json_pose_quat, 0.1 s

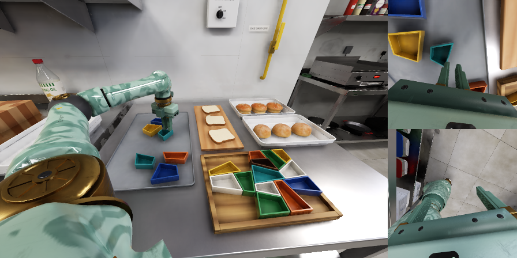R 348 -329 1088, 0 0 -100, -1 -100 0, 110. L 411 563 949, 3 0 -100, 41 -91 1, 15. Base. Head 50 34. Camera 160 69 1304, 53 64 -56, 77 -64 0
{"right": {"position": [0.348, -0.329, 1.088], "rotation": [0.000, 1.000, -0.003, 0.001], "gripper": 0.110}, "left": {"position": [0.411, 0.563, 0.949], "rotation": [0.004, 0.977, 0.211, 0.013], "gripper": 0.015}, "base": [0.000, 0.000, 0.000], "head": [0.878, 0.592]}

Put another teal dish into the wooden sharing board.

{"left": {"position": [0.413, 0.576, 0.943], "rotation": [0.003, 0.986, 0.168, 0.000]}}
